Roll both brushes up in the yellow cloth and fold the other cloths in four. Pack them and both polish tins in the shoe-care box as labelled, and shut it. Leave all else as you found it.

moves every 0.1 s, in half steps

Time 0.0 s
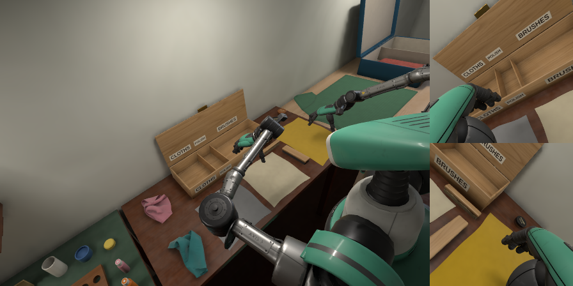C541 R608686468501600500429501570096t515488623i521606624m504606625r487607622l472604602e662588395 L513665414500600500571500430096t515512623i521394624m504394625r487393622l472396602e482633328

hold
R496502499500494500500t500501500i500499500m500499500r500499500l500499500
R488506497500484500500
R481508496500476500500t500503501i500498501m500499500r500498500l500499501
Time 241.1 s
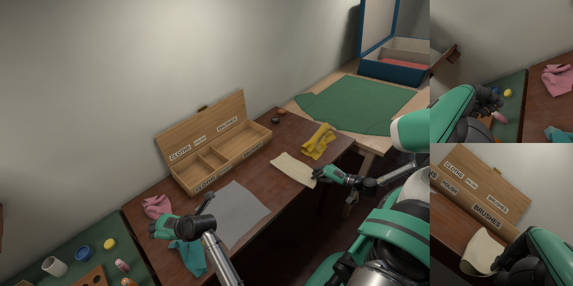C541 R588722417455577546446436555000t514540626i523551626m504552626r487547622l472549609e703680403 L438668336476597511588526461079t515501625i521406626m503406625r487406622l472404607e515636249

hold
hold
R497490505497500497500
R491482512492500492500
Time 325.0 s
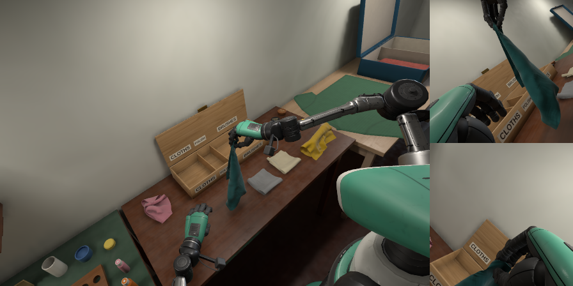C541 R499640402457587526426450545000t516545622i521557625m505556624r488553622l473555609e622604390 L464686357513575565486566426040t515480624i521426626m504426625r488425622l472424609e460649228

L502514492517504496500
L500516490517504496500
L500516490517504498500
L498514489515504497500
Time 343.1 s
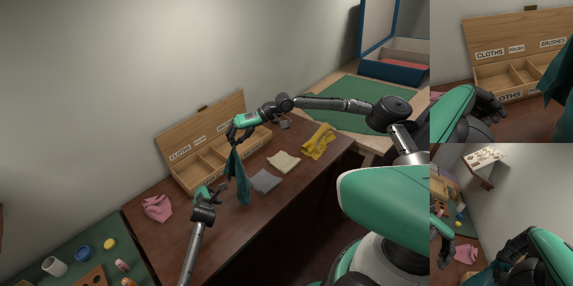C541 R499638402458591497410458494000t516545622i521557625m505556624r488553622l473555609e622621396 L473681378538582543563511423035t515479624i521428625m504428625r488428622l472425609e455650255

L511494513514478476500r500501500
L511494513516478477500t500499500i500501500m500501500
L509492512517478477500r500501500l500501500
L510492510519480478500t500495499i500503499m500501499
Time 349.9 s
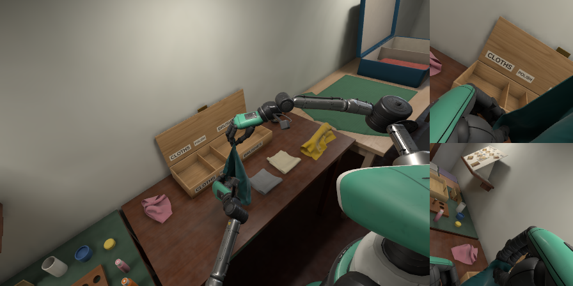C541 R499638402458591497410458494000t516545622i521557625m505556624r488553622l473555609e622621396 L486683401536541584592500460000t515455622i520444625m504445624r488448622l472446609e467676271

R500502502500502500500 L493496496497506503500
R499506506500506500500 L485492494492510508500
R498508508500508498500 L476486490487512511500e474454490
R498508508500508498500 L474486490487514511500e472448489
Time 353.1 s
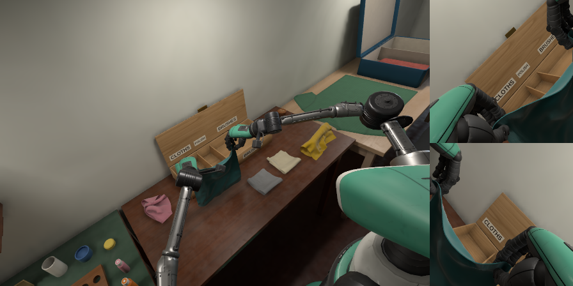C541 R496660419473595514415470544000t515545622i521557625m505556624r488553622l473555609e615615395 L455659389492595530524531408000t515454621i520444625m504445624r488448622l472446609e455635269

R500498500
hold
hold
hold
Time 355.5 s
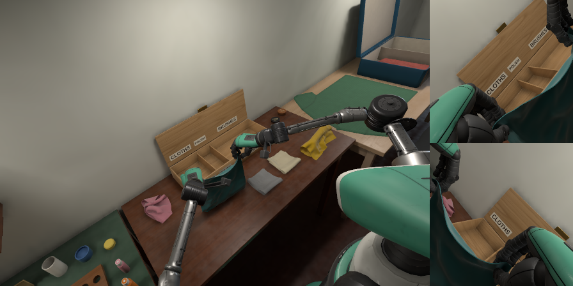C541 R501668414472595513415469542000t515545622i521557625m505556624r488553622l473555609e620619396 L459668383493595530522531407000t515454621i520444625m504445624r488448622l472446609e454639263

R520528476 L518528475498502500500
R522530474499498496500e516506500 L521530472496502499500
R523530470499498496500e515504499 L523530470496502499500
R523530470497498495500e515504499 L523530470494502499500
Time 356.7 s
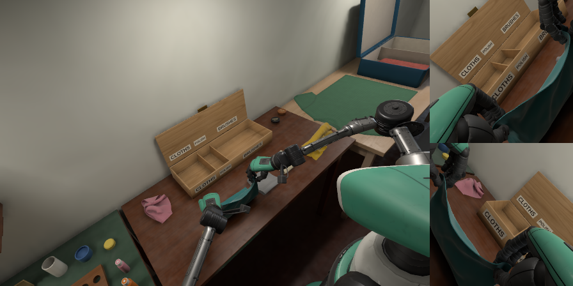C541 R516689396483598508410482540000t515545622i521557625m505556624r488553622l473555609e628625396 L474688365497598518519519404000t515454621i520444625m504445624r488448622l472446609e454644251

R523534470496500491500e502500500 L523532470490500498500e500498492
R521532472496500491500 L523530472490502500500
R518528473495498493500 L520526476492502500500
R515522479497498493500 L517522479492502498500
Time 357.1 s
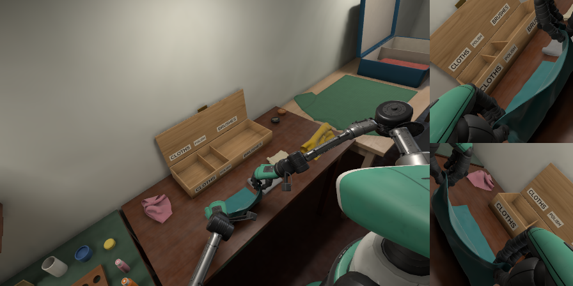C541 R519694390488599505409487540000t515545622i521557625m505556624r488553622l473555609e628626396 L478694360497599513518513403000t515454621i520444625m504445624r488448622l472446609e454644250

R514518483497500495500 L514518485494500499500
R509510490 L509510490
hold
R500500500500500498500
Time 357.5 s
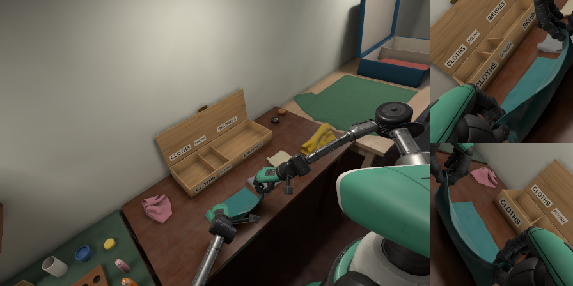C541 R522697388490599504409490540000t515545622i521557625m505556624r488553622l473555609e629627396 L479696357498599511518511402000t515454621i520444625m504445624r488448622l472446609e454644249

hold
hold
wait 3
R498500502498500498500 L497500505496500499500
R495504505497502493500 L491502512492500498500
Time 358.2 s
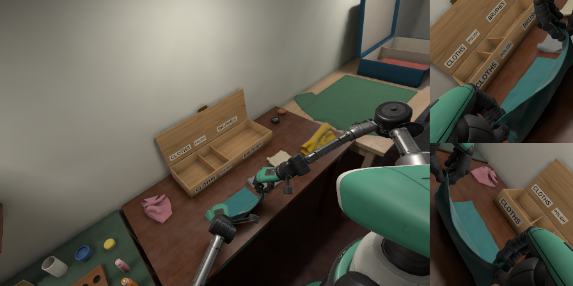C541 R521697388491600504409491540000t515545622i521557625m505556624r488553622l473555609e628627396 L479696358498600510518510402000t515454621i520444625m504445624r488448622l472446609e454644250

R491508510494504488500 L485504519486498497500
R489510512493504486500 L483504523484498496500
R489510514493504484500 L482504525482498498500
R489510514493504484500 L482506525484498498500
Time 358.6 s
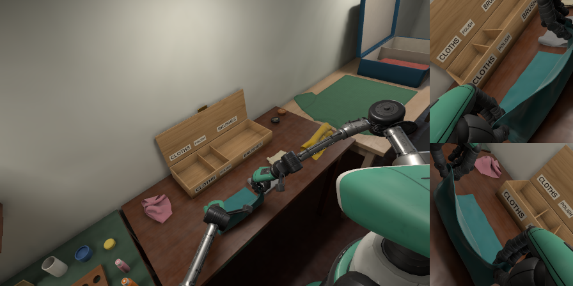C541 R520699390501600500409501542000t515545622i521557625m505556624r488553622l473555609e622625397 L476697362500600499520499402000t515454621i520444625m504445624r488448622l472446609e454644257

R488512516493504486500 L484510525484500496500
R486516517495502487500 L483514523486500497500
R483520519494502488500e459498501 L483520523486502497500
R483524521494502488500e459498501 L483526523486502499500e507500541
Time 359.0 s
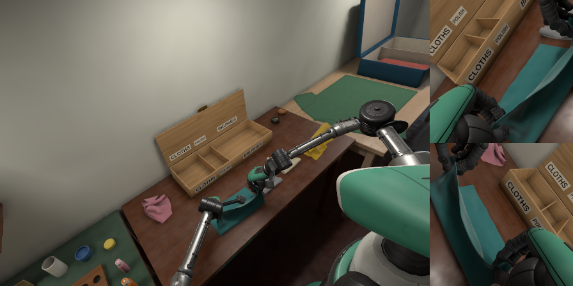C541 R517703393511599495411512544000t515545622i521557625m505556624r488553622l473555609e614624397 L472700366503599489519488403000t515454621i520444625m504445624r488448622l472446609e454645266

R483526523494502488500 L482530525486502499500
R480524524494502488500 L484528525488500499500
R483526523494504488500 L485532521488500497500
R483524521494504490500 L485528521488502497500
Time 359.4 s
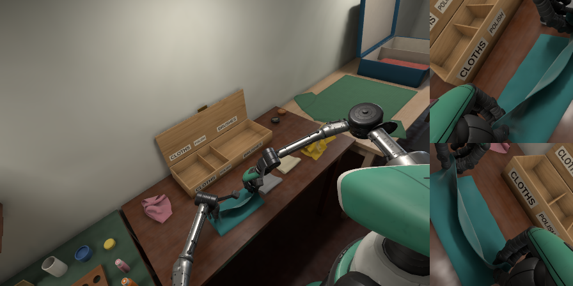C541 R514708398519598490413521544000t515545622i521557625m505556624r488553622l473555609e606626397 L469706371504598479518479404000t515454621i520444625m504445624r488448622l472446609e456646274

R483524521496502491500 L485526521488502497500
R483524521496502491500 L485526521490502500500
R483522521496504491500 L485524521490500500500
R483524519496504491500 L485524521490500498500
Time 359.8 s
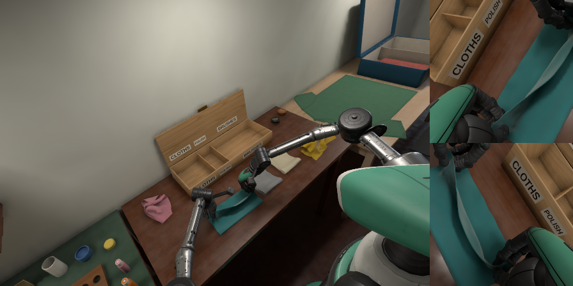C541 R511713402525596486416529545000t515545622i521557625m505556624r488553622l473555609e599629396 L465712375505596471517471406000t515454621i520444625m504445624r488448622l472446609e459648282

R483524519496504491500 L485524521490502498500
R485522519495504493500 L485524519492502500500
R487520520495504493500 L488522518492500500500
R488518516497502493500 L488520516492500498500
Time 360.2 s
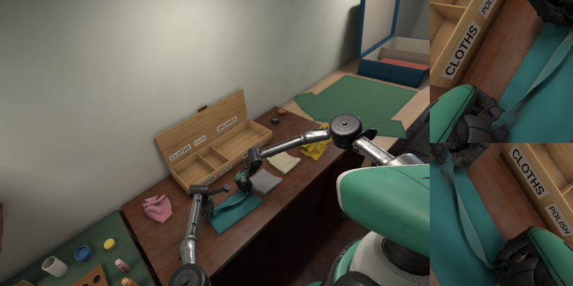C541 R508718406531593482419536546000t515545622i521557625m505556624r488553622l473555609e592634395 L462717379506593465516464408000t515454621i520444625m504445624r488448622l472446609e463650290

R489516512497502495500 L491516514494502499500
R491512510499502496500 L493512511496502499500
hold
R498502502
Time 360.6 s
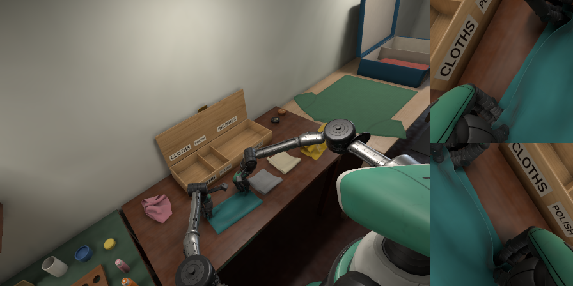C541 R506720408534592481421539547000t515545622i521557625m505556624r488553622l473555609e588636394 L461720381507592462515461409000t515454621i520444625m504445624r488448622l472446609e466651295

R500498500500500500500
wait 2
R500500500
Rt502512495 Lt502489495
R498498500500500502500t501509496i499492497m500498499 L500498502t502493498i500508498m501501500
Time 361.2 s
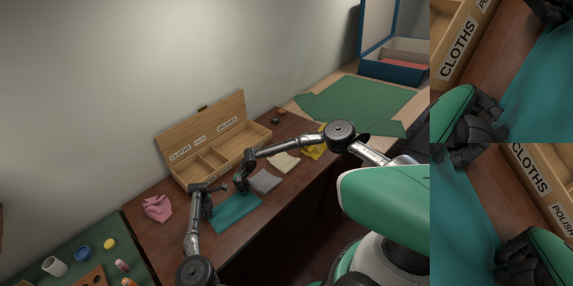C541 R506720408534592481421539547000t515545622i521557625m505556624r488553622l473555609e588636394 L461719381507592462515461409000t515454621i520444625m504445624r488448622l472446609e466651295

R498496502501500504500t501507497i499493498m500498500 L497498503504500501500t501495499i500506498m501500500
R495496505503500507500t501505498i499494498m500499500r500501500l500501500 L497496505508500502500t501497499i500505498r500499500l500499500
R492494506505500507500t500498501i500497500m500501501r500503500l500503500e504490501 L496496507510500502500t500503501i500503499m500499500r500497500l500497500
R493494505506500510500t500489502i500504500m500506501r500508500l500507500 L498496510510500502500t500513502i500496500m500494501r500492500l500492500
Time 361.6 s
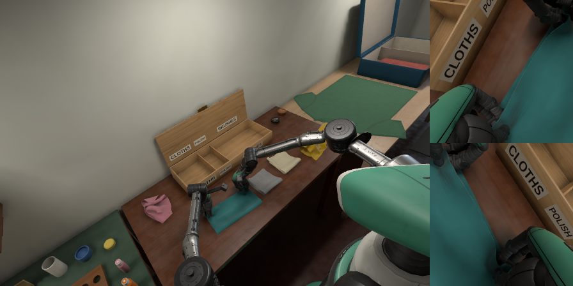C541 R505720409530594482419535547000t515544622i521557625m504556624r488554622l473556609e589636394 L460719382506594466515465407000t515455622i521443625m504444624r488447622l472445609e465651293

R492496506508500510500t500491502i500501500m500503501r500505500l500505500 L496498509512500501500t500510503i500499500m500498501r500495500l500495500
R491498510506500510500t500487502i500507500m499506500r500507500l500507500 L493498511512500501500t500513502i500493500m500494501r500492500l500494500
R489498512506500510500t500496501i500502500m500501500r500502500l500503500 L491498512512500503500t500504501i500498500m500499500r500498500l500498500
R489498514508500512500t500495500i500504500m500504500r500504500l500505500 L491498514514500503500t500505500i500496500m500496500r500495500l500495500
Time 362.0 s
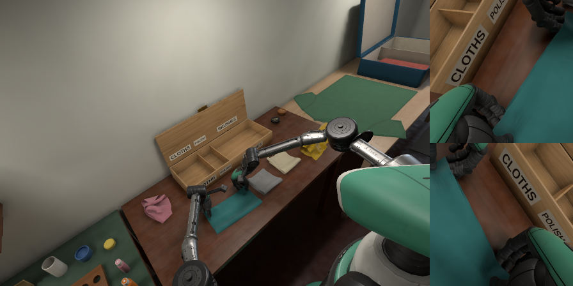C541 R502719411524596486417527549014t515532624i521561625m504561625r488562622l473563609e590635394 L459719385505596473516473405014t515468625i521439625m504439625r488438622l472438609e464652292

R489500514508500512500t500499500i500501500m500501500r500501500l500502500 L488500516514500501500t500500499i500499500m500499500r500499500l500498500
R491498514508500512500t500497500i500503500m500503500r500503500l500503500 L489500514514500501500t500503500i500497500m500497500r500497500l500496500e495498493
R491498512506500512500m500501500l500501500 L489498514514498503500t500501500i500499500m500499500r500499500l500499500
R491494510506500512500t500496500i500504500m500503500r500504500l500503500 L491492510514498503500t500504500i500497500m500496500r500496500l500496500
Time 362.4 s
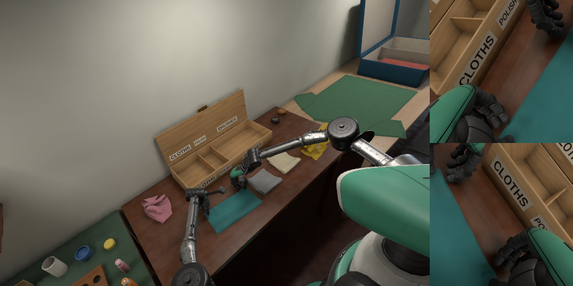C541 R500719414515598491415518550019t515530624i521564625m504564625r488564622l473566609e592635395 L456719388503598483516482403018t515470624i521437625m504437625r488436622l472434610e464652290

R492488508506500512500t500499500i500501500m500501500r500501500l500501500 L494486509514500503500t500501500i500499500m500499500r500499500l500499500
R492476506506500510500t500495500i500505500m500505500r500505500l500505500 L496474507512500501500t500505500i500495500m500495500r500495500l500495500
R495466505506500510500t500499500i500501500m500502500r500501500l500502500 L496464507512500501500t500501500i500499500m500499500r500499500l500499500
R495460503506500510500t500494500i500506500m500506500r500506500l500506500e514478503 L499460506512500503500t500506500i500494500m500494500r500494500l500494500
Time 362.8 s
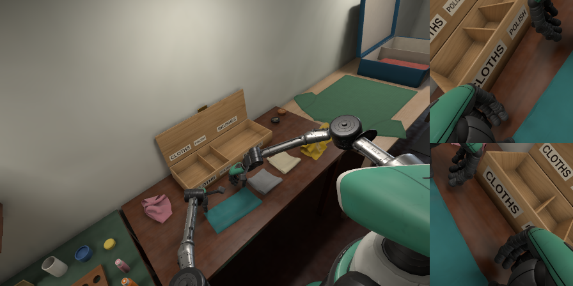C541 R498716415509599495414511550025t515527624i521567625m504567625r488568622l473569609e594634395 L455715390502600490517490402024t515473624i521434625m504434625r488433622l472431610e462651287

R498462502506500510500t500499500i500501500m500501500r500501500l500501500e520476503 L499466504510500502500t500501500i500499500m500499500r500499500l500499500
R502466498506500510500t500494500i500506500m500506500r500506500l500506500e524480503 L504472499508504500500t500506500i500494500m500494500r500494500l500494500
R509472498506498512500t500499500i500501500m500501500r500501500l500501500e530482505 L507480495506510499500t500501500i500499500m500499500r500499500l500499500
R518474500508498512500t500494500i500505500m500505500r500505500l500505500e537486507 L511484488506518501500t500506500i500494500m500494500r500494500l501494500
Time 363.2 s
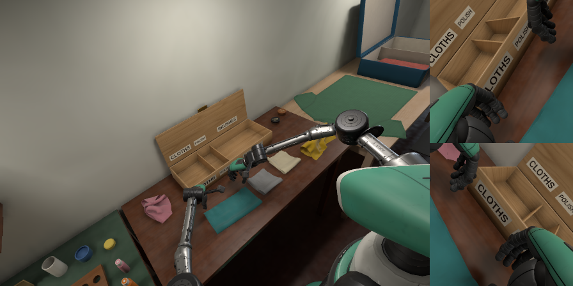C541 R498708416501600500414501550035t515522624i521572625m504572625r488573622l472575609e598629396 L456708391501600498514498401034t515477624i521429625m504429625r487428622l472426610e460650284

R527474498508496512500t500499500i500501500m500501500r500501500l500501500 L516486485504526501500t500501500i500499500m500499500r500499500l501499500
R536474496508494512500t500495500i500505500m500505500r500505500l500505500 L515490481502532500500t500506500i500494500m500494500r500494500l500494500
R542474495506492512500t501499500i500501500m500501500r500501500l500501500 L517492481502532498500t500501500i500499500m500499500r500499500l500498500
R548476497506492512500t501495500i500504500m500505500r500504500l500505500 L516496483502532498500t500506500i500494500m500494500r500495500l500494499
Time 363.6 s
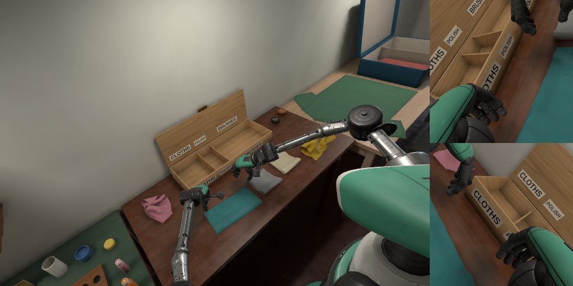C541 R503704416493600504412492547041t514519624i521575625m504575625r488576622l472578609e610628398 L458706388500600500496500400041t515481624i521425625m504425625r487424622l472422610e459650280

R552476496507492514500t500499500i500501500m500501500r500501500l500501500 L517498488500530498500t500501500i499500500m500499500r500499500l500499500
R557478494507490514500t500495500i500504500m500504500r500504500l500504500 L518500492500528500500t500506500i500494500m500494500r500494500l500495500
R561478495505490513500t500499500i500501500m500501500r500501500l500501500 L520504492498528500500t500501500i500499500m500499500r500499500l500495500
R563480496506490512500t500496500i500504500m500504500r500504500l500504500 L522506495500530500500t500506500i500494500m500495500r500495500
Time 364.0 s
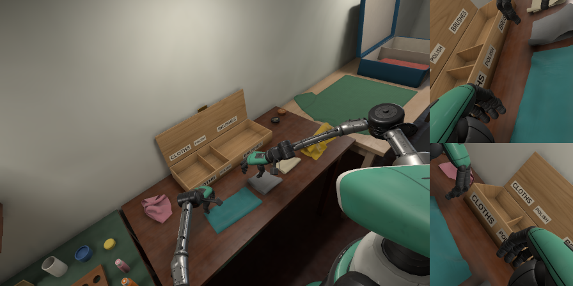C541 R515698415482598509411480540048t515515624i521578625m504579625r487579622l472581609e626629397 L462706385500600500473500404050t514485624i521420625m504420625r487419622l472416610e459652280

R561480495506488512500t500499500i500501500m500501500r500501500l500501500 L522506495500530498500t501501500i500499500m500499500r500500499l500496500
R561482495504488511500t500496500i500504500m500503500r500504500l500503500e575500476 L523506497500530498500t501506500i500494500m500495500r500494500l500497500e506502512
R559482495504490511500t500499500i500501500m500501500r500501500l501500500 L523506497500530500500t500501500i500499500m500499500r500499500l500498500
R554482496504492511500t500497500i500503500m500503500r500503500l500503500 L523506499500530500500t500506500i500495500m500495500r500494500l500498500
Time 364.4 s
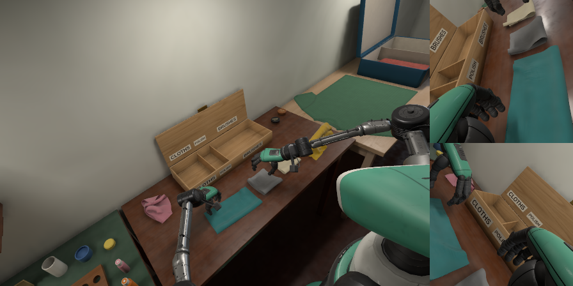C541 R526695414474596510410472533053t515513624i521581625m504581625r487582622l472584609e643630392 L466708385500600500456501410057t515489624i521417625m504417625r487416622l472412609e460653282

R550484497504492511500t500499500i500501500m500501500r500501500l500501500 L525510498500530500500t500502500i499500500m500499500r500499500
R546486498502492511500t500497500i500503500m500503500r500503500l500503500 L525508499500528500500t500506500i500494500m500494500r500494500l500497499
R540486497502492509500 L525508499500528500500t500503500i500499500m500499500r500499500l501500500
R525490498 L522508501500528500500t500506500i500494500m500494500r500494500l500496498
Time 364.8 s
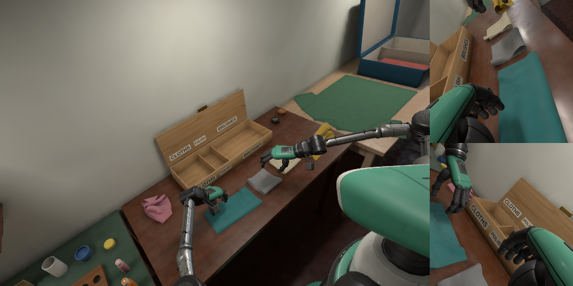C541 R536691414465593511411463527058t515510624i521584625m504584625r487584622l472587609e654632386 L472710385500600500436500423067t515494624i521412625m504412626r487411622l472410609e462655286

L522508501500526500500t500503500i500498500m500499500r500499500l500498499
R500500500500500500500 L520508501500524500500t500506500i500494500m500494500r500494500l500494498
L520508501500522500500t500504500m500499500r500499500l499496499
L518506500500522500500t500506500i500494500m500493500r500494500l499493497
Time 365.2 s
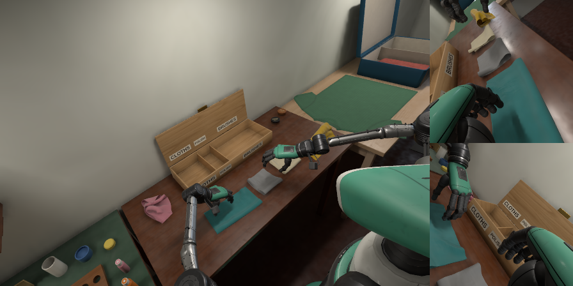C541 R537690414464593511411463526060t515510624i521584625m504584625r487585622l473587609e656633385 L476711385500600500423500436077t515500624i521407626m504408626r487407622l473407608e464657290

L516504500500520500500t500509500i500491500m500490500r500491500l500492497
L511502498500512498500t500510499m500487500r500487500l500490495
Li500495500
L500500500500500500500i500497499
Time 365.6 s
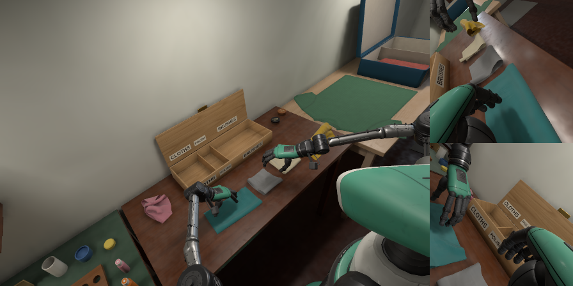C541 R537690414464593511411463526060t515510624i521584625m504584625r487585622l473587609e656633385 L479712385501600501418501443096t515510624i521398625m504396626r487395622l473398604e466657292

hold
hold
L500502500
L502508500500502500500
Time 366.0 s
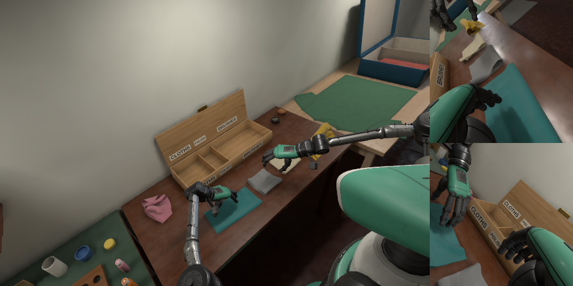C541 R537690414464593511411463526060t515510624i521584625m504584625r487585622l473587609e656633385 L479712385500600501418500443096t515511623i521397625m504395626r487394622l472397603e466657292

L503514503500504500500
L505518505500504500500
L505520505500504500500
L507522506500504500500
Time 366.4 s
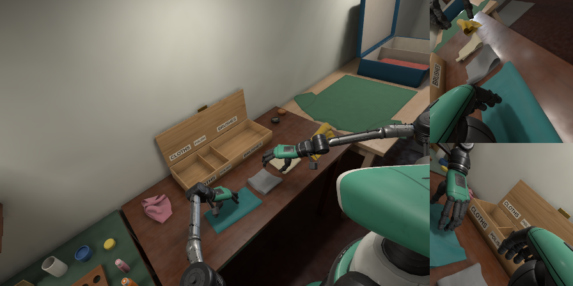C541 R537690414464593511411463526060t515510624i521584625m504584625r487585622l473587609e656633385 L479716386500600500416500445096t515511623i521397625m504395626r487394622l472397603e468659294

L505520505
L503518503500502500500
L500514500
L500514500
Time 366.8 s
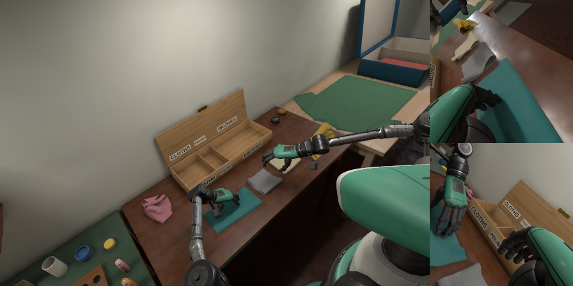C541 R537690414464593511411463526060t515510624i521584625m504584625r487585622l473587609e656633385 L480720387500600500415500447096t515511623i521397625m504395626r487394622l472397603e469660295

L500510500
L500508500
L500508498
L498508498498498502500
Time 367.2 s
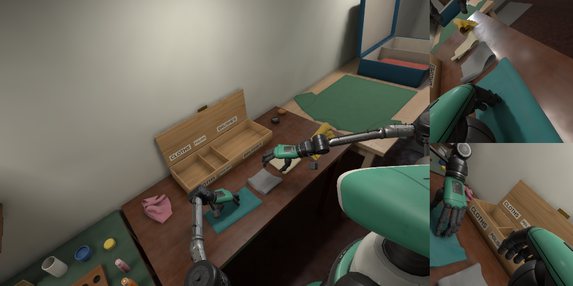C541 R537690414464593511411463526060t515510624i521584625m504584625r487585622l473587609e656633385 L480721387501600501415501447096t515511623i521397625m504395625r487394622l472397603e470661296

L497508495498496502500
L494508490498492502500e489494487
L491508486498488502500
L488506483498486502500t501500500m499502500
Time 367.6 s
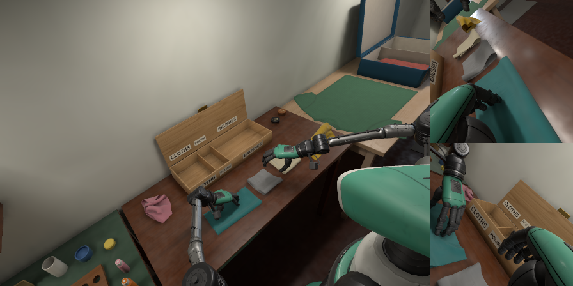C541 R538690414464593511411463526060t515510624i521584625m504584625r487585622l473587609e656633385 L479721386501600501418501443096t514511623i521397625m504392625r487394622l472397603e468660293

L486506478498484502500t501501500i500498499m499504501
L485506476498482502500i500497499
L483506474498478502500t502501500m500504501
L482506471498476502500m500505501
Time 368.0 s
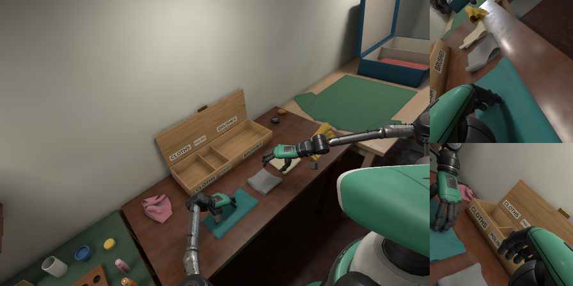C541 R537690414464593511411463526060t515510624i521584625m504584625r487585622l473587609e656633385 L477721382501600501426501433096t515511623i521396625m504392625r487394622l472397603e464660286

L480506469498474502500
L479506466498472502500i500501500
L477508466498470500500i500501500m500506501
L477508464498468500500
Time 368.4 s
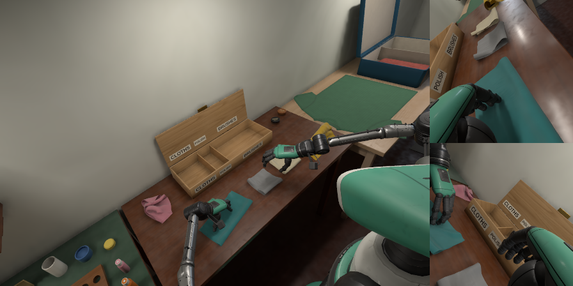C541 R537690414464593511411462526060t515510624i521584625m504584625r487585622l473587609e656633385 L473721376501600501440501420096t516512623i521398625m504393625r487394622l472397603e460660276

L476508462498468502500t499500500
L474508459496466501500i501496499
L472508459496464501500i501495498e487480450
Re500510498 L473508457496464501500i501495498
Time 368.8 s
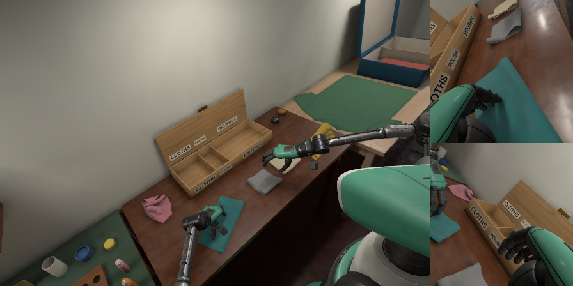C541 R538690414464593511411462526060t515510624i521584625m504584625r487585622l473587609e656633385 L469721368501600501460501408096t515512623i521397625m504394625r487394622l472397603e457657265

L473508457496464501500i500497499m500505502
L473508455496462501500i500498499
L473508455498462502500
L473508455498462500500
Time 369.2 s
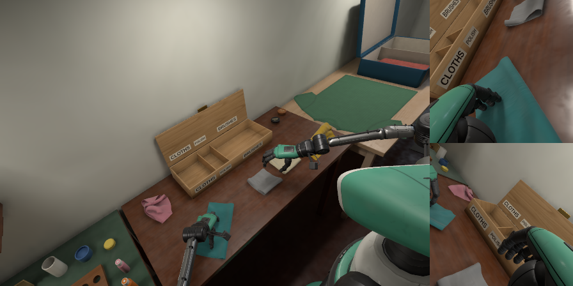C541 R538690414464593511411463526060t515510624i521584625m504584625r487585622l473587609e656634385 L464721360500600502484502401096t515512623i521396624m505394625r487394622l472397603e456654255

L471508454496462499500m499506501
L471508454496460499500
L473508455496460501500m498506501
L473508457496462501500m498505501
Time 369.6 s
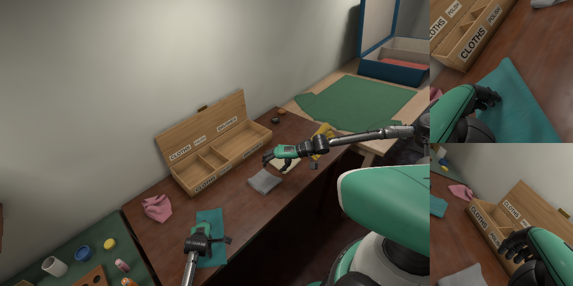C541 R538690414464593511411462526060t515510624i521584625m504584625r487585622l473587609e656634385 L458721352500600502511502401096t515512623i521395624m504395625r487394622l472397603e456652245

L473506457496462499500
L473506457496462499500m499504501
L475508457496464499500
L474508459496466499500m499503501
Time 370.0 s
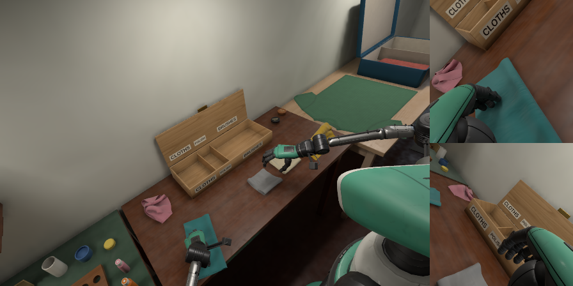C541 R538690414464593511411463526060t515510624i521584625m504584625r487585622l473587609e656634385 L454721345499600502532502405096t515512623i521395624m504396626r487394622l472397603e457651238

L476508460496466499500
L478508462496466499500m500502501
L478508462496468499500
L479508465497470497500
